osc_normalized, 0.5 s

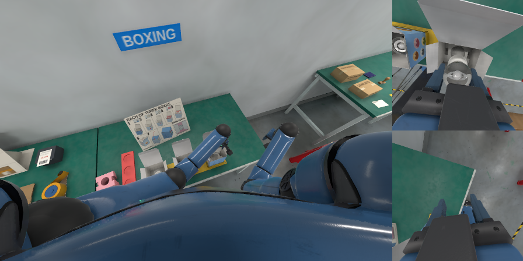R 384 -503 257, 18 -17 -97, -77 -64 -3, 60. L 399 -179 207, 0 0 -100, 21 -98 0, 59. Base. Camera 97 -9 990, 50 -6 -87, -12 -99 0

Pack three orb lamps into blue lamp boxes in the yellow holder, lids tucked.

[0.000, 0.000, 0.000, 0.000, 0.000, 0.000, -0.27, -0.009, -0.005, -0.451, -0.009, 0.006, 0.001, -0.13, 0.000, 0.000, 0.000]
